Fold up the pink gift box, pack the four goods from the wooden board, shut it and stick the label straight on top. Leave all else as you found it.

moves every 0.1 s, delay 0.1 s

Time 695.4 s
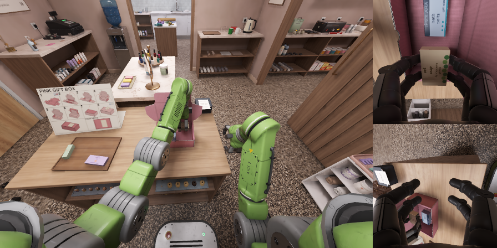C547 R547623339499588547502547412052t519466647i518534646m482534646r482465647e545623255 L491638376500600500499500600043t518529646i518470646m482471646r482529646e467596305

L500513499
L499524498
L499532499
L499535499
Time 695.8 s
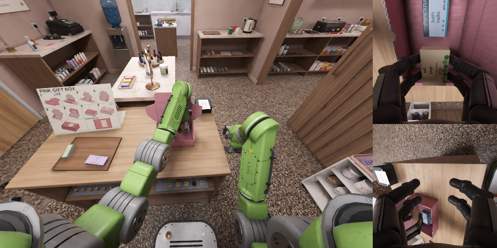C547 R547623339499588547502547412052t519466647i518534646m482534646r482465647e545623255 L491644376500600500499500600043t518529646i518470646m482471646r482529646e467600305

L500533499
L500528498
L499520499
L499512499
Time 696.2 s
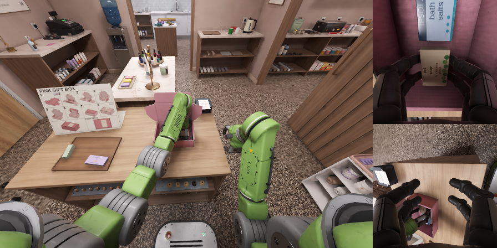C547 R547623339499588547502547412052t519466647i518534646m482534646r482465647e545623255 L491658376500600500499500600043t518529646i518470646m482471646r482529646e466608304

L499506499
L499503499
hold
hold
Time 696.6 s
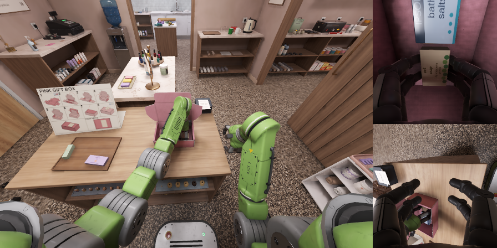C547 R547623339499588547502547412052t519466647i518534646m482534646r482465647e545623255 L491662376500600500499500600043t518529646i518470646m482471646r482529646e466610303

Lt500493499i500510498m500510498r500490498
Lt500499500i500501500m500501500r500499500
Lt500501500i500499500m500499500r500501500
Lt500502500i500499500m500499500r500502500
Lt500502500i500498500m500498500r500502500
Lt500503500i500498500m500498500r500502500
Lt500508500i500492500m500492500r500508500
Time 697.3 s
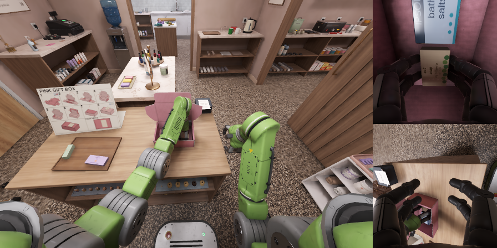C547 R547623339499588547502547412052t519466647i518534646m482534646r482465647e545623255 L491662376500600500499500600048t518531647i518468646m482468647r482532646e466610303

Lt500511500i500490500m500488500r500511500
Lm500487500
Lm500493500
Lm500499500
